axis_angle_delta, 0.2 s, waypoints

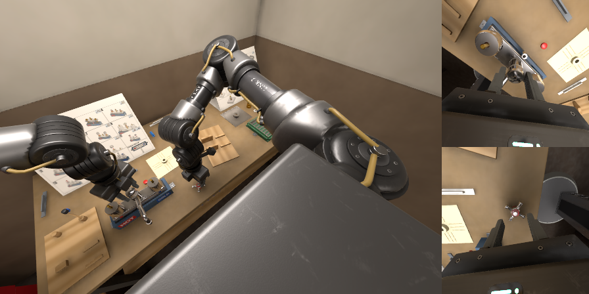R 374 -146 73, 1 0 -100, -98 -21 0, 48. L 461 71 133, 0 0 -100, 52 -86 0, 40. Base. Camera 107 -49 643, 47 -40 -79, -65 -76 0

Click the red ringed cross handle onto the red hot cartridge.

right position: 0.0 0.0 0.0
left position: 0.0 0.0 0.0; rotation: 0.00 0.00 1.00 30.0
base: 0.0 0.0 0.0
